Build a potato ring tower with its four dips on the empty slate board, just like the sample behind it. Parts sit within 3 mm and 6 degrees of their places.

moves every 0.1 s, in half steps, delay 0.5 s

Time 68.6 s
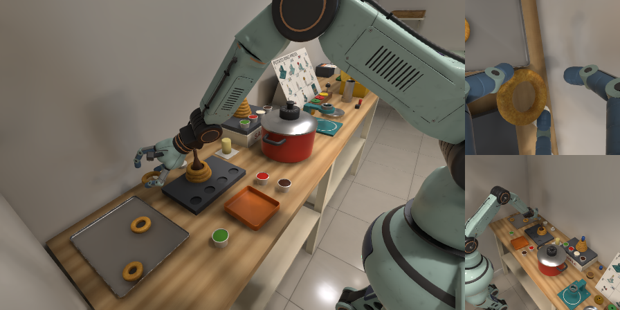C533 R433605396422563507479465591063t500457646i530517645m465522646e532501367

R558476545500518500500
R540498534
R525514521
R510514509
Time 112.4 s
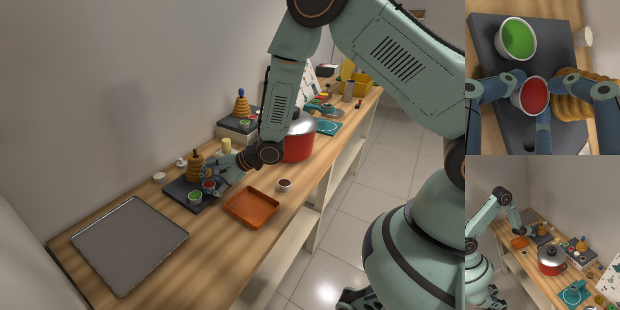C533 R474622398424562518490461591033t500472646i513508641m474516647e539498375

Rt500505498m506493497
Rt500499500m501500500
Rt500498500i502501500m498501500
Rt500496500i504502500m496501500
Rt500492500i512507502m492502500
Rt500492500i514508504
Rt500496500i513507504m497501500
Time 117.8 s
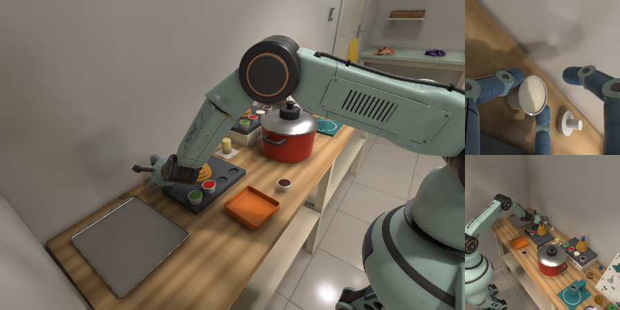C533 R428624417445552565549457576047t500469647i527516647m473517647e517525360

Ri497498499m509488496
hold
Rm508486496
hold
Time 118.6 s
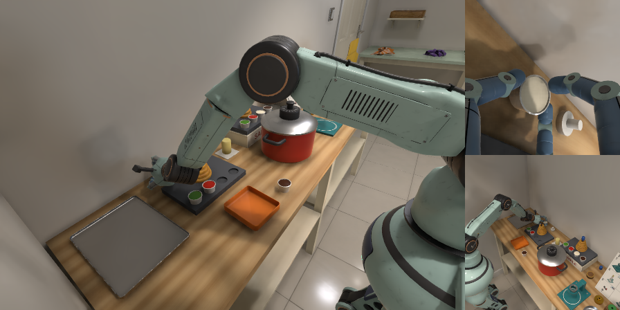C533 R428624417445552565549457576033t500471646i513508641m477518646e517525360

R497442451500486500500
R495450428500480500500
R495464414500478500500
R493474405500474500500
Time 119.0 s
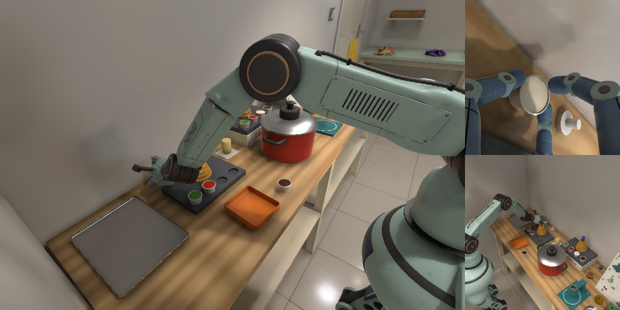C533 R428623417445552565549457576033t500471646i513508641m476517646e517523360

R492480402500472500500
R492488402500470500500
R492494402500470500500
R492496402500468500500
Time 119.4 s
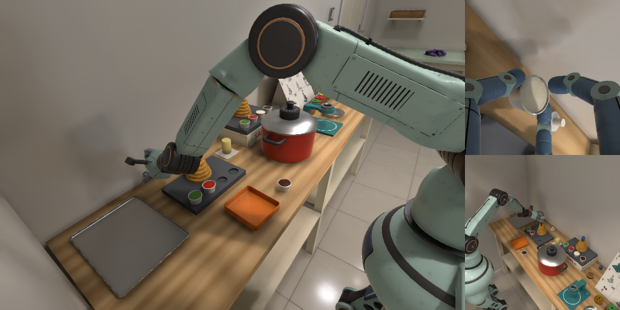C533 R427610404437552558540457581034t500470646i513508641m476516646e522509354

R490498400498468499500
R492502402498470499500
R491502404500470500500
R490504402500470500500m509485494
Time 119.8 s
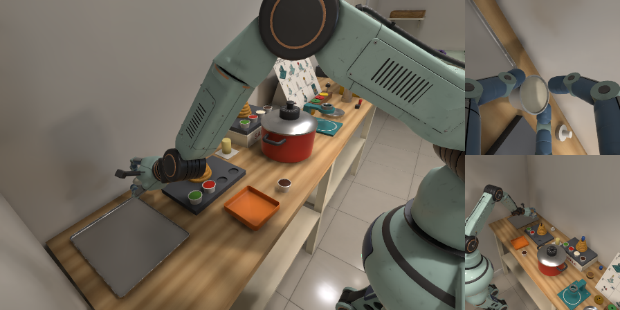C533 R425606383427552544522457587034t500470646i513508641m476516647e523503347

R492506409500474500500
R493506419500480500500
R493506434500484500500
R496504464
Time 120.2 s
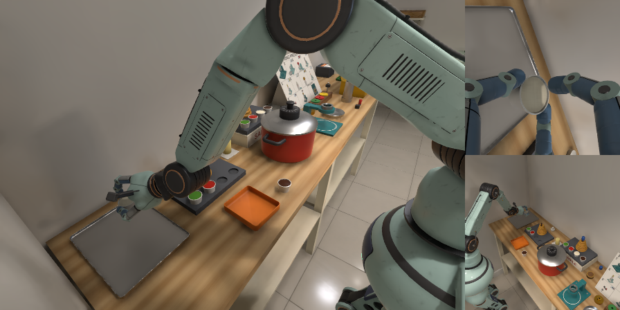C533 R423606360419552526502457590034t500471646i513508641m475516647e524501341

hold
R500500500498498501500
hold
R502500501500500500500
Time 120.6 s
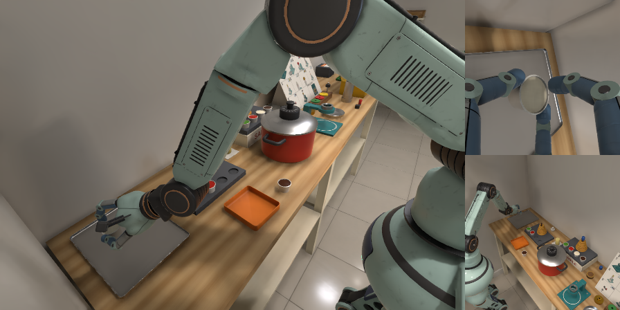C533 R421607343416552513487457589034t500470646i513508641m475516646e523501336

hold
Rm509485495
hold
B500498500
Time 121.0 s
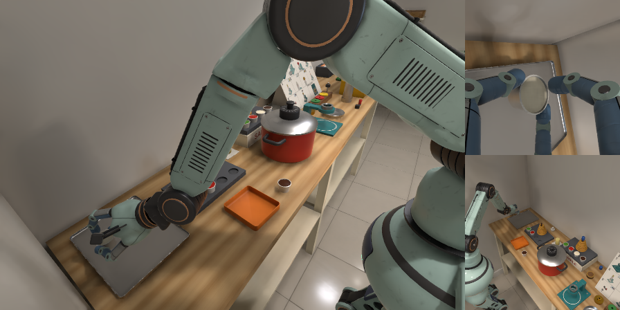C533 R421607338415552509484457589034t500470646i513508641m475516646e523502335

B500495500
B499492500
B499488500
B499485500
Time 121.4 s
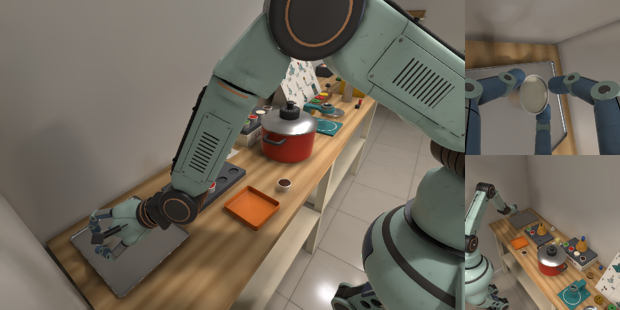C533 R421607338415552509484457589034t500470646i513508641m475516647e523502335

B499481500
B498479500
B498476500
B498473500
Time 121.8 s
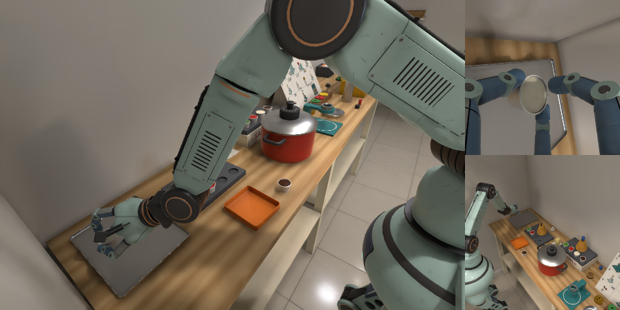C533 R422608340415552509484457589034t500470646i513508641m474515647e525502337

B498470500
B498468500
B498467501
B498465501
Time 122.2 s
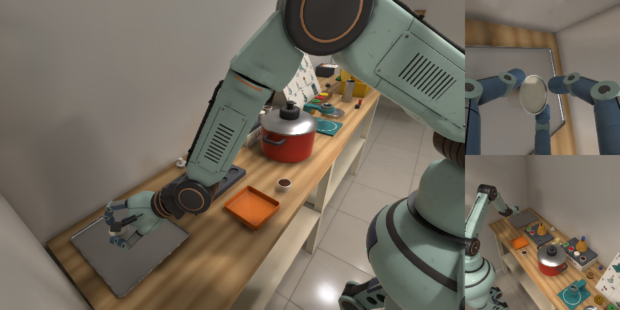C533 R428608346415552509484457589034t500470646i513508641m474515647e531502344

B497464500
B497463500
B497461500
B497461500
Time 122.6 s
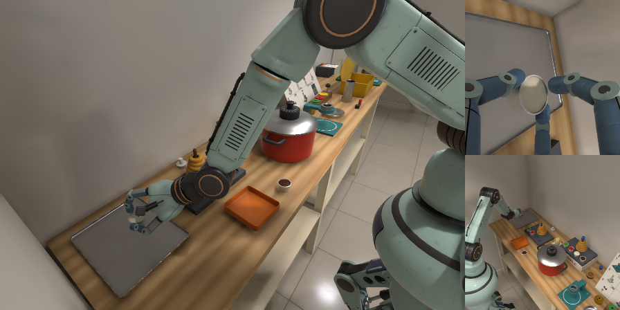C533 R436607355415552509484457589034t500470646i513508641m474515647e538502352

B497461500
B497461500
B497461500
B498462500
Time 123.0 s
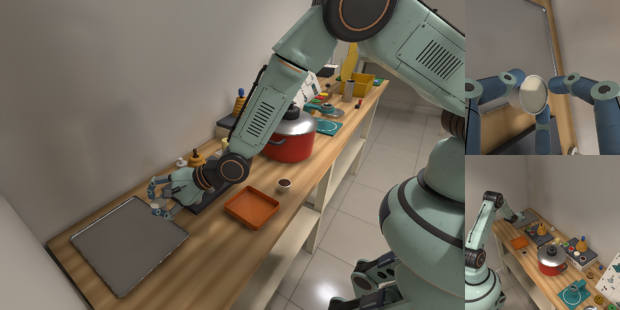C533 R446607366415552509484457589034t500470646i513508641m474515647e548502363

B498463501
B498465501
B497467500
B497468500
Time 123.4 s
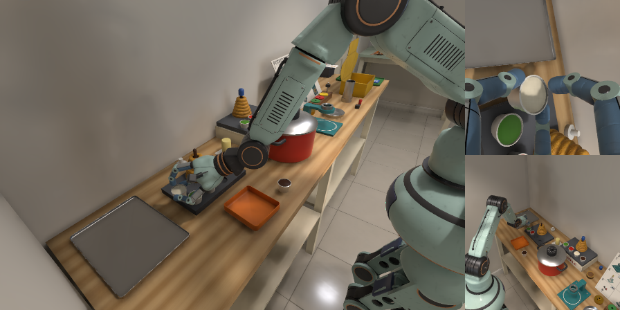C533 R458608379415552509484457589034t500470646i513508641m474515647e560502376

B498470500
B498473500
B498476500
B499479500
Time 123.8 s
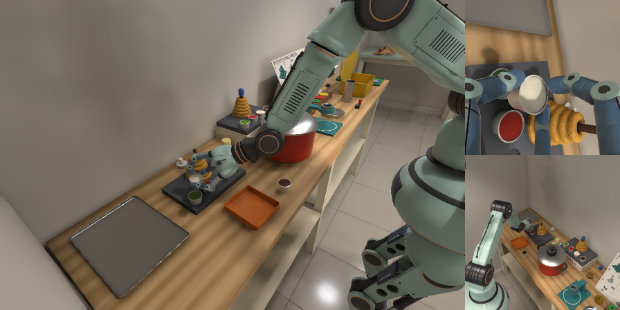C533 R469607392415552509484457589034t500470646i513508641m474515647e572502391

B499481500
B499484500
B499488500
B499492500
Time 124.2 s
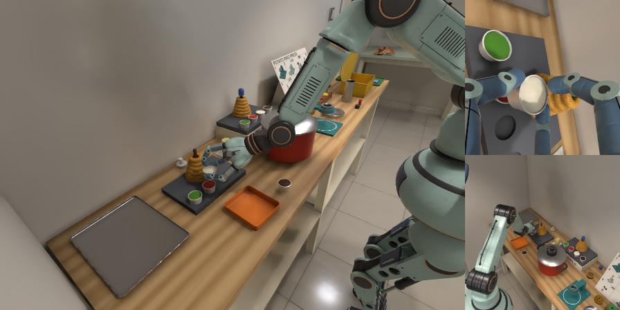C533 R477607401415552509484457589034t500470646i513508641m474515647e579502398

B500496500
hold
hold
hold
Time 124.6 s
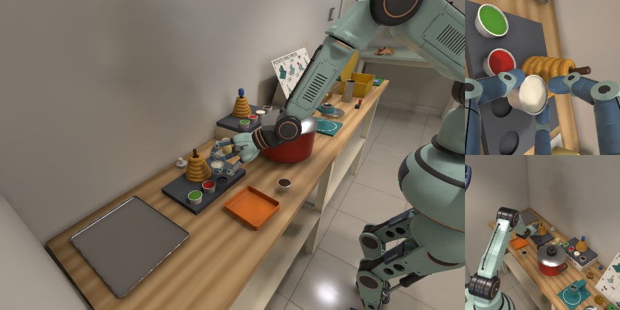C533 R483607407415552509484457589034t500470646i513508641m474515647e585502405

hold
R503518503500498500500
R504536507500494500500
R504542507
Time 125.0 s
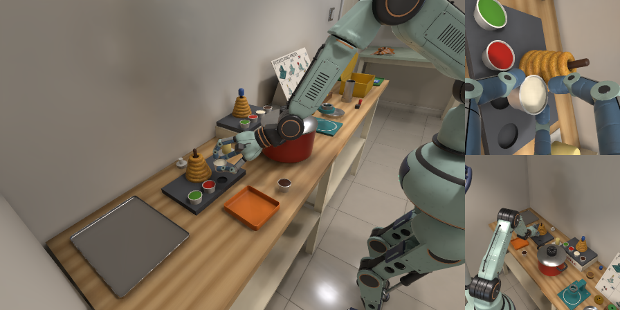C533 R484607408415552509484457589034t500470646i513508641m474515647e586502406

R503532503
R502522501
R500514500
R500510500
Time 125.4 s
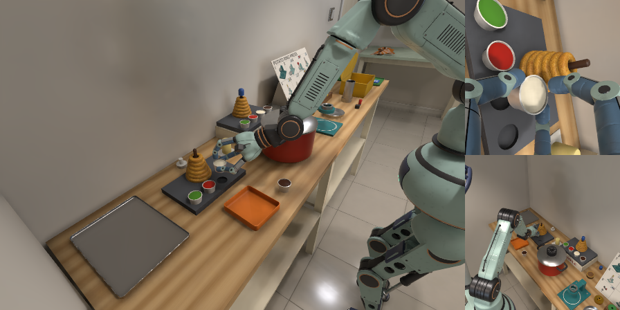C533 R484609408415552509483457589034t500470646i513508641m474515647e585503406

R500506500
hold
hold
hold
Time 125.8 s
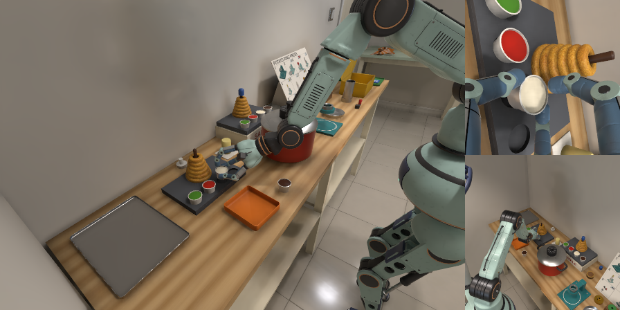C533 R485616409415552507481457588034t500470646i513508641m474515647e582508407

R499502502
R497504503
R498506501
R500510500
R500512500
R500512500
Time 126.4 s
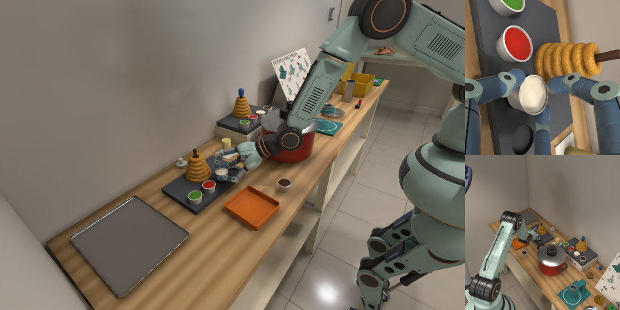C533 R485618409415552507481457588034t500470646i513508641m474515647e582509407

R500512500
R500510500
R500508500
hold
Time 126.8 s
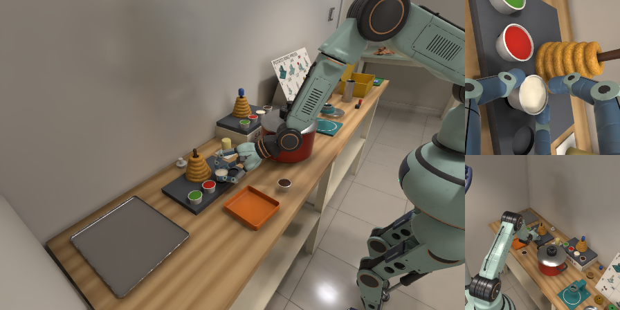C533 R484619410415552507481457588034t500470646i513508641m474515647e581511408

hold
Rt501509497m507489496
Rt500503499m502496499
Rt500499500i501501500m499500500
